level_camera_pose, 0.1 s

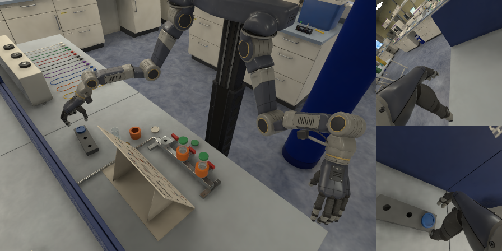R -528 802 866, 0 100 0, -91 0 -42, 66, tips 15 6 124, 24 87 125, 6 87 125, -10 40 66, -21 39 59. L 401 612 349, 1 100 0, 27 0 96, 96, tips 15 12 123, 21 -106 124, 4 -106 125, -13 -107 122, -28 -104 102. Base. Camera 895, 3 68 73, 100 -4 0
R368700467500600500409500458066t500500500i500500500m500500500r500500500l500500500 L600653337501600500527500596096t500500500i500500500m500500500r500500500l500500500 B500500500

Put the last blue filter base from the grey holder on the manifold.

R368707467500600500409500458067
